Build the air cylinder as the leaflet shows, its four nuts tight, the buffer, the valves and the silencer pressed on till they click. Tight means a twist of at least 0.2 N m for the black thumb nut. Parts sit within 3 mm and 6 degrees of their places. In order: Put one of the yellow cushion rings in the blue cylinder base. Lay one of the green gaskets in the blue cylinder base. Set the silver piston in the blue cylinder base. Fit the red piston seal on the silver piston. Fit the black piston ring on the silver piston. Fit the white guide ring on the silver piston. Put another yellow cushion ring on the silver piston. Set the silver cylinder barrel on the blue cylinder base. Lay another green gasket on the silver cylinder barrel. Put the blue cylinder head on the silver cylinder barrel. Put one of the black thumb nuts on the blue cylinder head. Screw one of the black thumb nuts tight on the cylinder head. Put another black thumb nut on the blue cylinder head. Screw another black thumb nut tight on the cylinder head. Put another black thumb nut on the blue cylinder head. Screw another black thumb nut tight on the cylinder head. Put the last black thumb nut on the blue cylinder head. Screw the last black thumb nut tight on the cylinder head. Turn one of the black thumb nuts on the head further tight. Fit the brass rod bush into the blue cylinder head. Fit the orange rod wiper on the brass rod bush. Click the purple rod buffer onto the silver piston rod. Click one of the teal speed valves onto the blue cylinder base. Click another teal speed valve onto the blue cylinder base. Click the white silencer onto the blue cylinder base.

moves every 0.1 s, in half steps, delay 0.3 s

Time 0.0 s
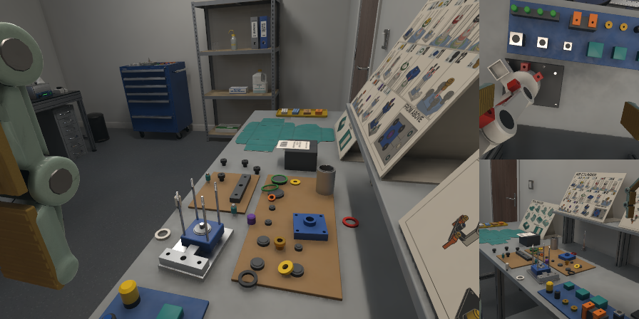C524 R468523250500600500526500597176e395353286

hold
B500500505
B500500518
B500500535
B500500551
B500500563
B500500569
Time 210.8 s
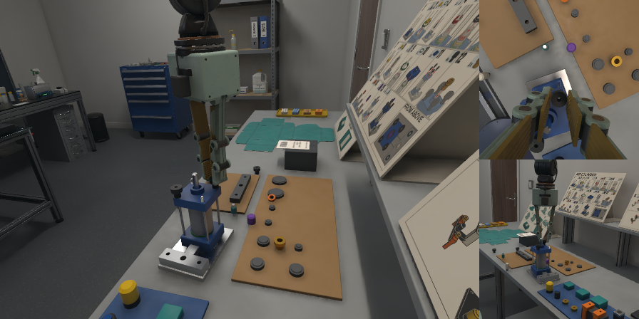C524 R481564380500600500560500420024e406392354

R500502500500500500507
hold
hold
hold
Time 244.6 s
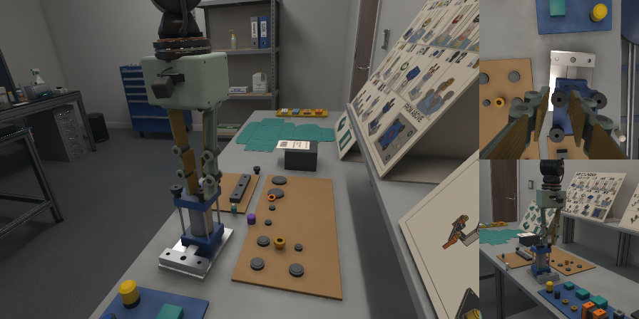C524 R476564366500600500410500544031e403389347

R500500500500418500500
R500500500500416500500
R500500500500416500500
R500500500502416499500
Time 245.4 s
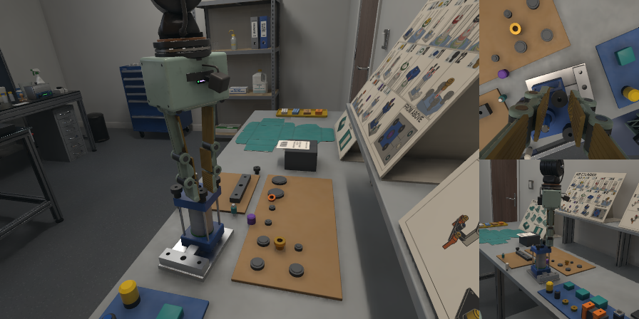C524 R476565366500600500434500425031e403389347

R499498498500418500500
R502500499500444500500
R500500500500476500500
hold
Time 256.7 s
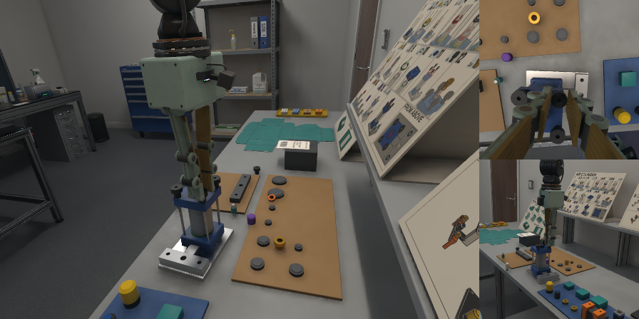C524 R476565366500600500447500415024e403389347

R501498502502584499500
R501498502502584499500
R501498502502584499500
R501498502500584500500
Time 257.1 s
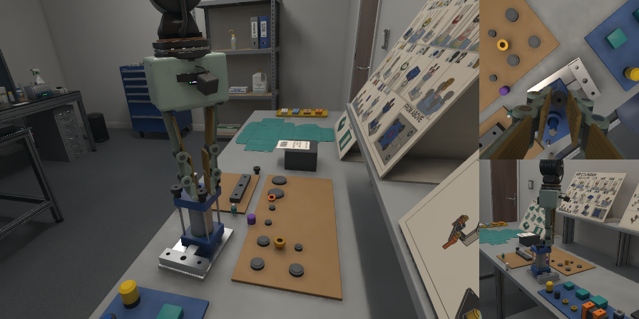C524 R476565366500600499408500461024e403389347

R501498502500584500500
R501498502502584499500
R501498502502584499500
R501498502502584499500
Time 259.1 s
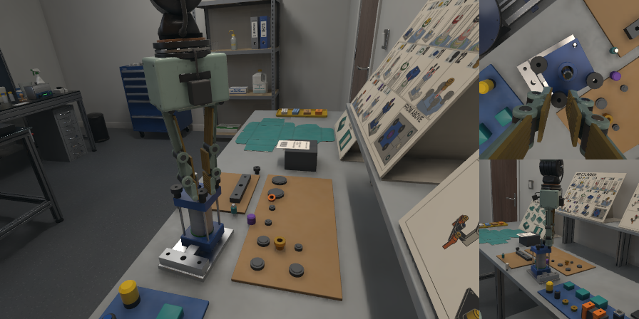C524 R476565366500600500585500552024e403389347

R500498500500584500500
R500498500500584500500
R500498500500584500500
R500498500500584500500
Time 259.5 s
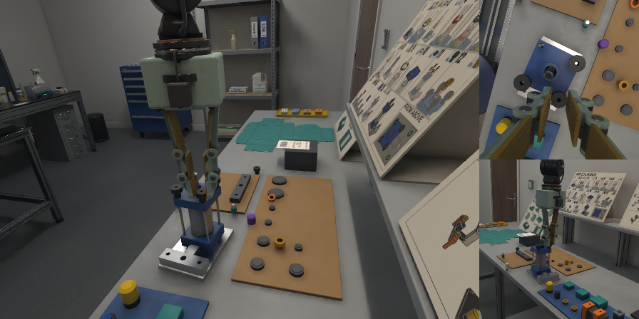C524 R476565366500600500599500486024e403389347

R500498500500584500500
R500498500500578500500
R500498500500548500500
hold
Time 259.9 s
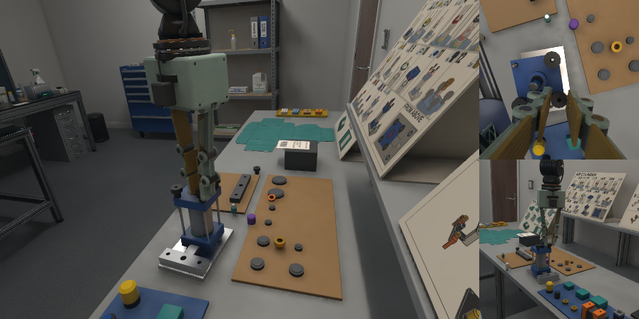C524 R476565366500600500573500432024e403389347

hold
R500498500500500500514
R500498500500500500507
hold
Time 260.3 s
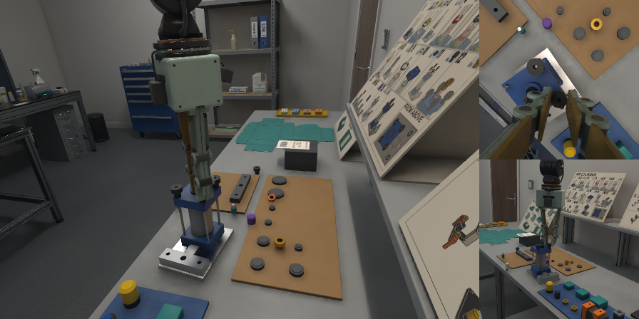C524 R476565366500600500543500410024e403389347

hold
hold
R500500500500478500500
R500500500500446500500
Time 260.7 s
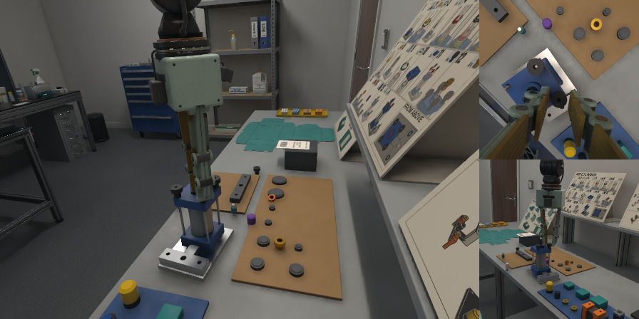C524 R476564366500600500543500410031e403389347

R500500500500422500500
R500500500500416500500
R500500500500416500500
R500500500500416500500
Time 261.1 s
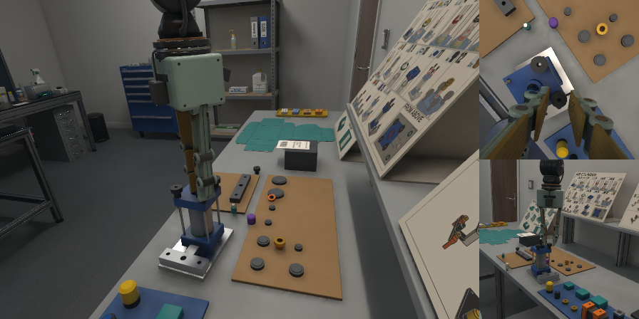C524 R476564366500600500553500415031e403389347

R500500500500416500500
R500500500500416500500
R500500500500416500500
R500500500500416500500
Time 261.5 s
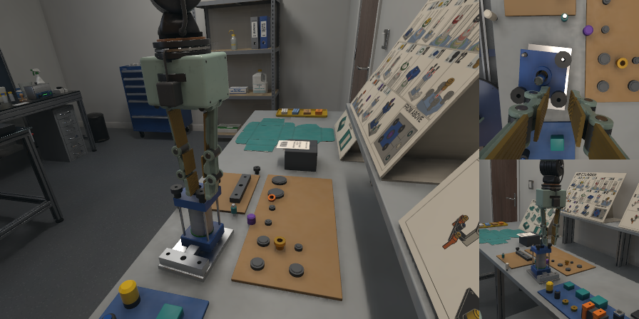C524 R476564366500600500594500467031e403389347

R500500500500418500500
R500500500500418500500
R500500500500416500500
R500500500500416500500
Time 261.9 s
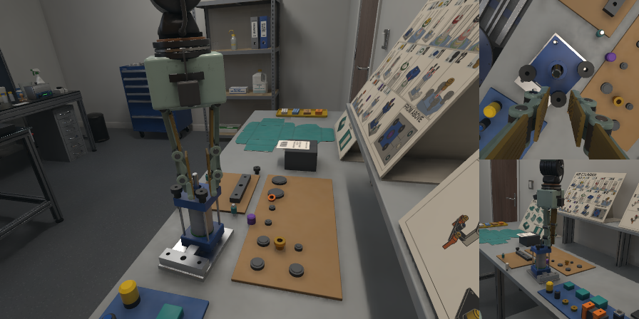C524 R476564366500600500598500520031e403389347

R500500500500416500500
R500500500500416500500
R500500500500416500500
R499500498500418500500
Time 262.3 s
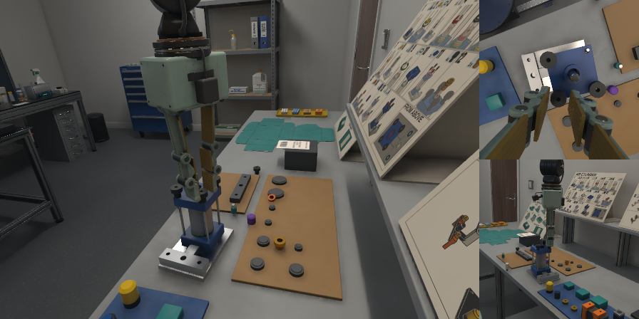C524 R476564366500600500563500578031e403389347

R499500498500416500500
R500500500500416500500
R501500502500418500500
R500500500499416498500
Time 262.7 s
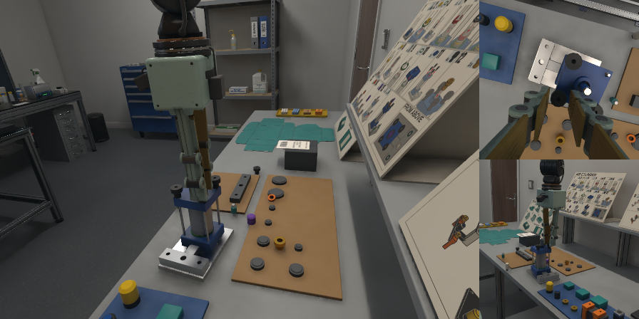C524 R476564366500600500507500600031e403389347

R500500500499416498500
R500500500500416500500
R500500500500416500500
R500500500500416500500
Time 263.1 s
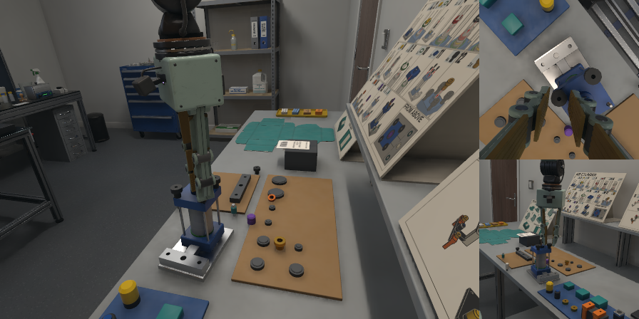C524 R476565366500600500449500586031e403389347

R500498500500418500500
R500500500500418500500
R500500500499416498500
R500500500499416498500
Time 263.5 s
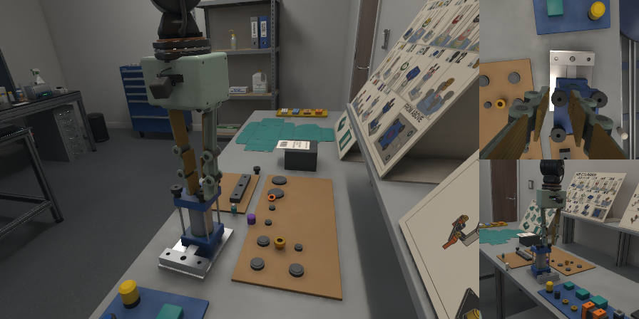C524 R476564366500600500408500540031e403389347

R500500500500416500500
R500500500500416500500
R500500500500416500500
R500500500500416500500
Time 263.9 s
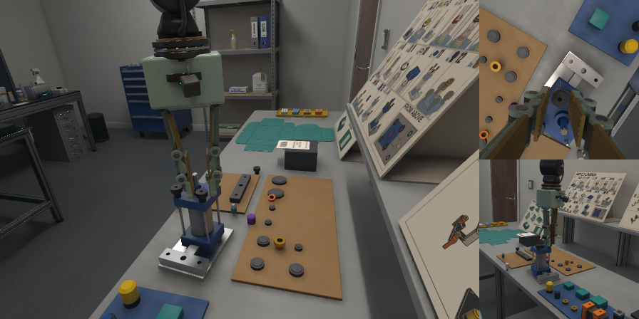C524 R476564366500600500402500481031e402389347

R500500500500418500500
R500500500500418500500
R500500500500416500500
R500500500500416500500
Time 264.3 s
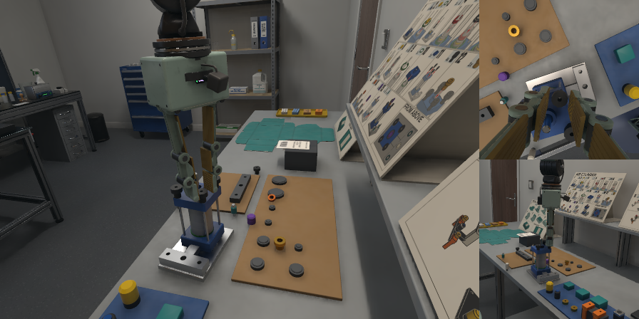C524 R476564366500600500431500428031e403389347

R500500500500428500500
R500500500500458500500
R500500500500486500500
R500500500
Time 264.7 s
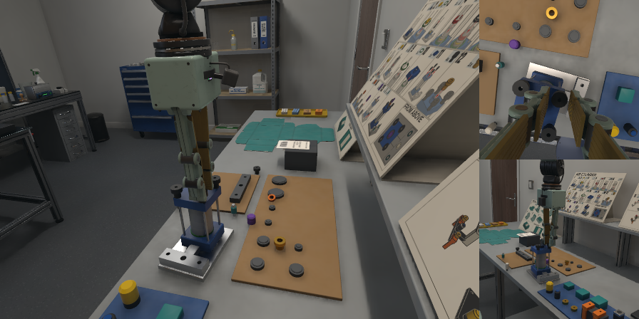C524 R476564366500600500485500401031e403389347

R500500500500502500483
hold
hold
hold
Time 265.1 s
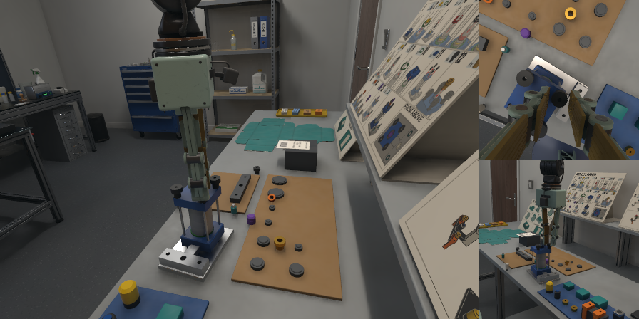C524 R476564366500600500504500400031e403389347

R500500500500510500500
R500500500500540500500
R500500500500568500500
R500502500500580500500
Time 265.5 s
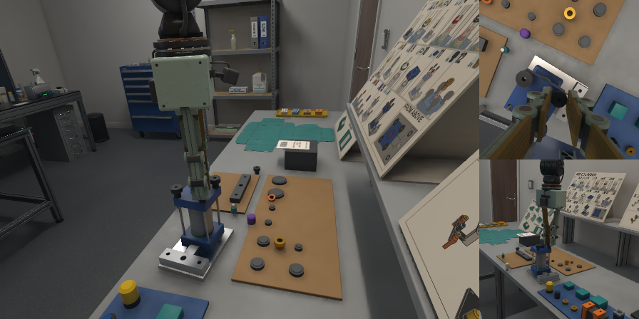C524 R476565366500600500503500400024e403389347

R500502500500582500500
R500502500500584500500
R500502500500584500500
R500504500500582500500
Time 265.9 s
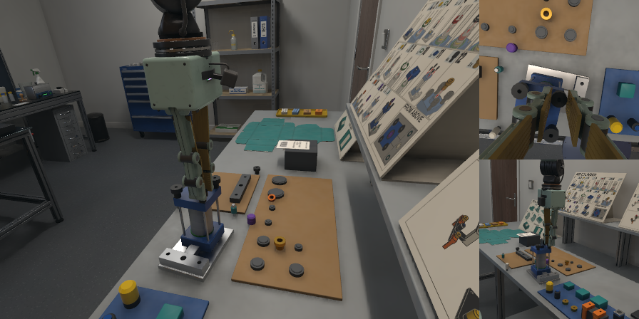C524 R476565366500600500463500407024e403389347

R500504500500582500500
R501504502500584500500
R501506502500582500500
R501506502500582500500
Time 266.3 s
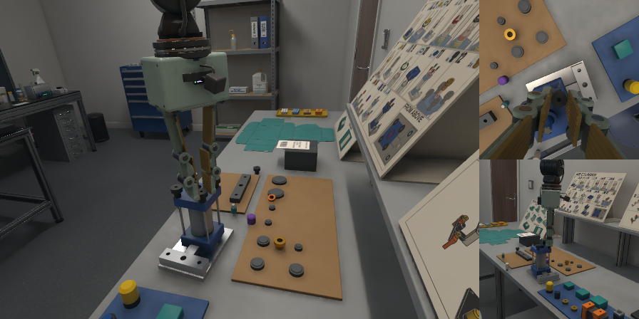C524 R476565366500600500417500444024e403389347

R500506500500582500500
R500506500500584500500
R500506500500584500500
R501506502500582500500
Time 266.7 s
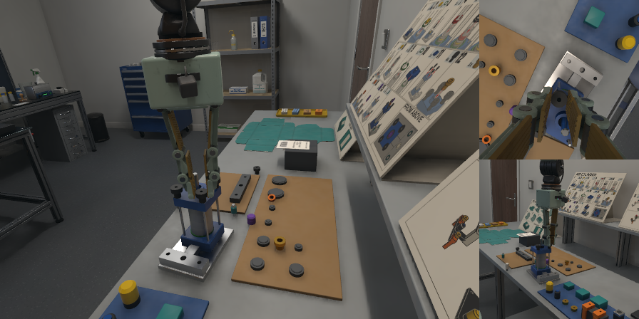C524 R476565366500600500400500502024e403389347

R501506502500582500500
R501506502500582500500
R500506500502582499500
R500506500502584499500
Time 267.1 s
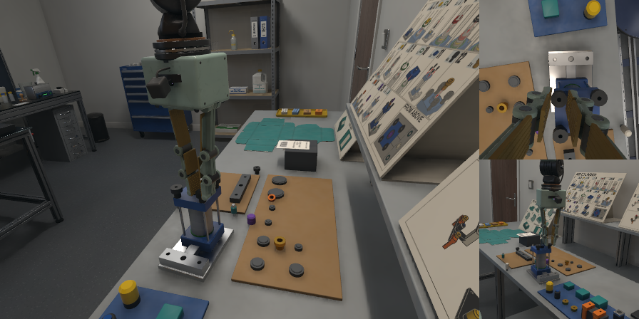C524 R476565366500600500419500558024e403389347

R501506502500584500500
R501506502501582502500
R501506502500582500500
R500506500502584499500
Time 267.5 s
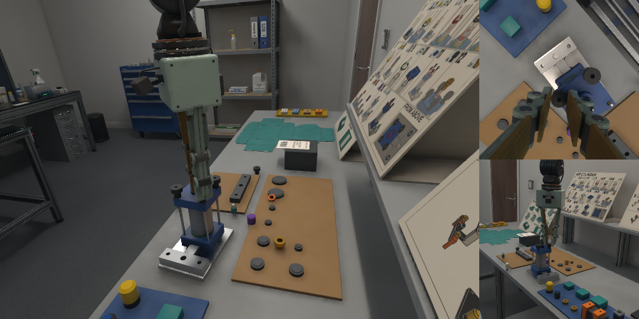C524 R476565366501600500466500594024e403389347

R501506502502584499500
R500504500503584501500
R500504500500584500500
R500504500500584500500
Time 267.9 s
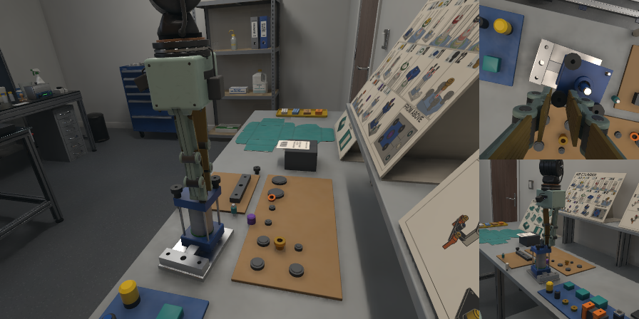C524 R476565366500600499526500597024e403389347

R501504502500584500500
R501504502501584502500
R501504502500584500500
R501504502502584499500
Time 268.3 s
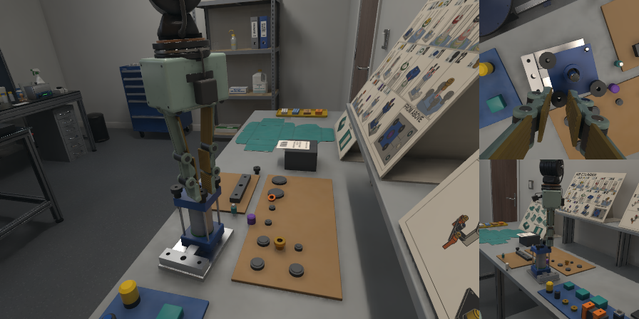C524 R476565366500600500571500570024e403389347

R501504502502584499500
R500502500502584499500
R500502500500586500500
R500502500500586500500
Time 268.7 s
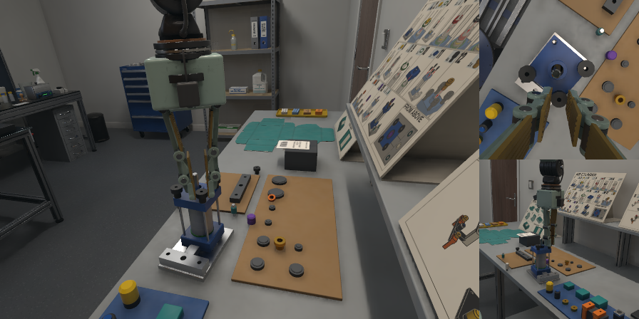C524 R476565366500600500599500511024e403389347

R500502500500584500500
R500502500501582502500
R500502500500582500500
R500502500500558500500
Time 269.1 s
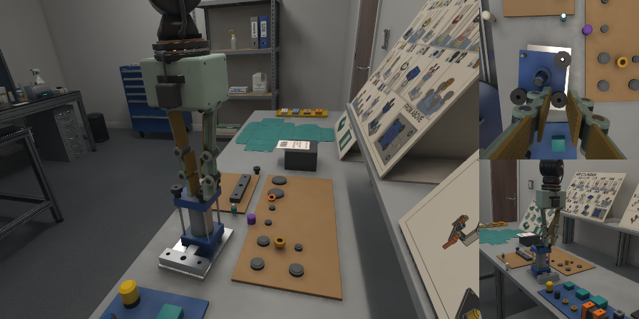C524 R476565366500600500587500451024e403389347

R500502500500526500500
hold
hold
hold
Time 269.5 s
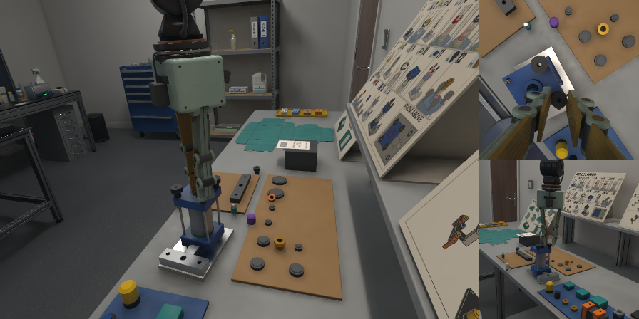C524 R476565366500600500551500414024e403389347

R500500500500500500515
R500500500500500500507
hold
hold
